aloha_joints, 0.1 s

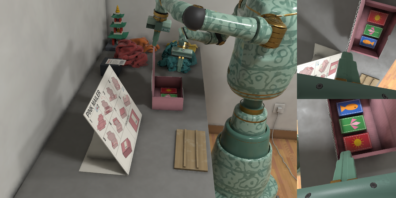R joints 26 33 -35 116 89 -98 -18, 401 -99 918, 10 54 -84, 99 5 15, 0. L joints 108 17 -95 85 125 -105 15, 525 53 1121, 17 2 -98, -98 -7 -17, 0. Torso joints 380. Base. Camera 395 1504 1659, 9 -86 -50, -99 -12 2
[1.878, 0.295, -1.665, 1.486, 2.187, -1.824, 0.260, 0.00, 0.456, 0.571, -0.616, 2.016, 1.557, -1.715, -0.315, 0.00, 0.380, 0.000, 0.000, 0.000]

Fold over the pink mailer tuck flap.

[1.850, 0.288, -1.664, 1.468, 2.157, -1.810, 0.231, 0.00, 0.417, 0.561, -0.614, 1.996, 1.506, -1.675, -0.353, 0.00, 0.380, 0.000, 0.000, 0.000]
